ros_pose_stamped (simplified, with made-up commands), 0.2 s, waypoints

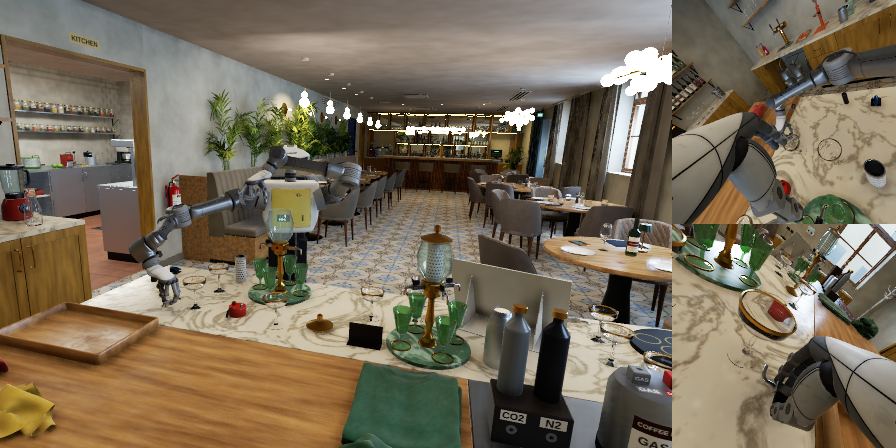R 665 -551 51, 0 0 -100, 54 84 1, 26, tips 15 27 134, 26 69 136, 6 71 135, -11 45 61. L 471 -206 420, 0 0 -100, -36 93 0, 86, tips 10 -1 134, 25 -102 137, 7 -105 135, -11 -43 71. Base. Camera 2281 -229 702, -96 21 -21, 21 98 3
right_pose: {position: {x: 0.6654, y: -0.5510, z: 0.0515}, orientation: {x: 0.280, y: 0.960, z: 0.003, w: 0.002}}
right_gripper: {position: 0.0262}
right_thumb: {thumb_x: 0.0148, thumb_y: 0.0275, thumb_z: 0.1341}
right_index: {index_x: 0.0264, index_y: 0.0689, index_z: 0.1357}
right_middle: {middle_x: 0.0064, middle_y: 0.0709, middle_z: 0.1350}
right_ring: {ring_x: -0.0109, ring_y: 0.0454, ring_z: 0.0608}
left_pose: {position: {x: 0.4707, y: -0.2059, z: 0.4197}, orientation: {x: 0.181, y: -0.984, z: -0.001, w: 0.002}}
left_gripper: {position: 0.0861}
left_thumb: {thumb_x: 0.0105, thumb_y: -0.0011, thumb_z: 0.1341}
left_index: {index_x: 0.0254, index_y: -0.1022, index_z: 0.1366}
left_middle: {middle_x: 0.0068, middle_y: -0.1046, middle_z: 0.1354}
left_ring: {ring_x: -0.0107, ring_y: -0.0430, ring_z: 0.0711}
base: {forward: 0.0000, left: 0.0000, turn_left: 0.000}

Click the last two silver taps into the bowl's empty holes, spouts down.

right_pose: {position: {x: 0.6654, y: -0.5510, z: 0.1015}, orientation: {x: 0.277, y: 0.961, z: 0.004, w: 0.002}}
right_gripper: {position: 0.0120}
right_thumb: {thumb_x: 0.0168, thumb_y: 0.0545, thumb_z: 0.1253}
right_index: {index_x: 0.0240, index_y: 0.0538, index_z: 0.1309}
right_middle: {middle_x: 0.0058, middle_y: 0.0589, middle_z: 0.1302}
right_ring: {ring_x: -0.0109, ring_y: 0.0472, ring_z: 0.0602}
left_pose: {position: {x: 0.4728, y: -0.1961, z: 0.4597}, orientation: {x: 0.171, y: -0.985, z: 0.000, w: 0.001}}
left_gripper: {position: 0.0711}
left_thumb: {thumb_x: 0.0125, thumb_y: -0.0110, thumb_z: 0.1340}
left_index: {index_x: 0.0254, index_y: -0.0972, index_z: 0.1356}
left_middle: {middle_x: 0.0068, middle_y: -0.0936, middle_z: 0.1354}
left_ring: {ring_x: -0.0108, ring_y: -0.0430, ring_z: 0.0712}
